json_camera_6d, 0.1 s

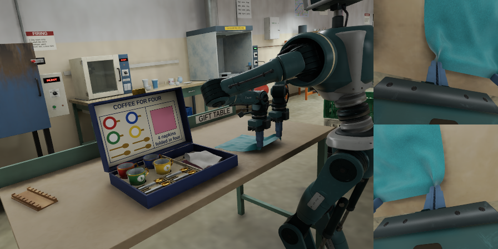R 447 47 1316, 9 97 24, 74 -23 64, 2. L 327 87 1211, 9 97 24, 73 -23 64, 2. Base. Camera 449, -10 -97 -24
{"right": {"position": [0.447, 0.047, 1.316], "rotation": [-0.669, -0.125, 0.733, 0.738, -0.225, 0.636], "gripper": 0.002}, "left": {"position": [0.327, 0.087, 1.211], "rotation": [-0.674, -0.121, 0.729, 0.733, -0.231, 0.640], "gripper": 0.002}, "base": [0.000, 0.000, 0.000]}

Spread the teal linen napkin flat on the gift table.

{"right": {"position": [0.459, 0.061, 1.310], "rotation": [-0.669, -0.124, 0.733, 0.738, -0.231, 0.635], "gripper": 0.000}, "left": {"position": [0.336, 0.102, 1.202], "rotation": [-0.676, -0.119, 0.727, 0.732, -0.226, 0.643], "gripper": 0.000}, "base": [0.000, 0.000, 0.000]}
